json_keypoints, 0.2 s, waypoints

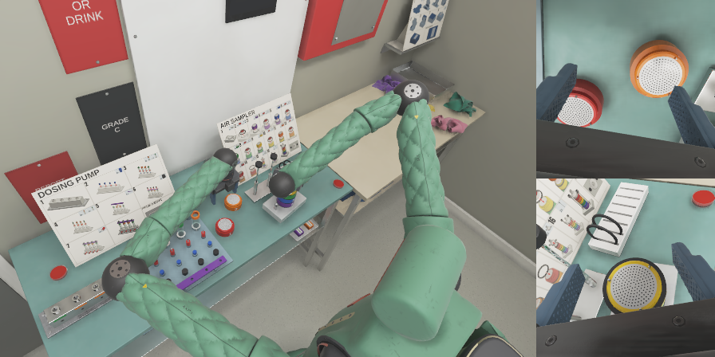R 653 -257 201, 38 -72 -58, -88 -47 0, 88. L 790 -33 89, 0 0 -100, 0 -100 0, 92. Base. Camera 129 461 1152, 44 -49 -75, -64 -76 12
{"right": {"points": [606.9, -170.8, 270.6, 700.3, -231.5, 200.6, 605.2, -282.4, 201.0]}, "left": {"points": [789.9, -32.0, 209.1, 790.0, -88.7, 89.4, 789.9, 23.5, 88.8]}, "base": [0.0, 0.0, 0.000]}

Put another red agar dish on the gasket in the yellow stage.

{"right": {"points": [605.8, -194.2, 315.9, 692.3, -243.7, 235.4, 617.5, -293.7, 235.9]}, "left": {"points": [784.4, -45.8, 210.0, 784.5, -102.4, 90.2, 784.5, 9.9, 89.7]}, "base": [0.0, 0.0, 0.001]}
